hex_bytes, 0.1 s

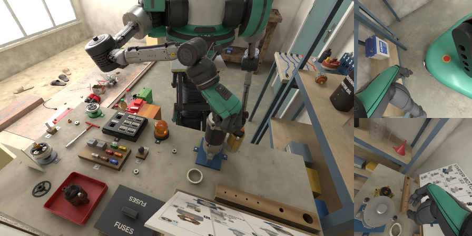R 137 344 327, 3 100 0, 81 -2 -59, 14, tips 15 32 124, 24 62 126, 6 62 125, -10 40 66, -22 39 59. L 430 958 795, -1 88 48, -4 -48 88, 96, tips 15 12 123, 21 -106 124, 4 -106 125, -13 -107 122, -28 -104 102. Base. Camera 1447, 1 70 72, 100 -1 0

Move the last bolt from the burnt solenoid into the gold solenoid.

6D47467F97EF8008E2D96800800800800800800800800800800800800800800800800800800800800800000800800800800800800800800800800800800800800800800800800
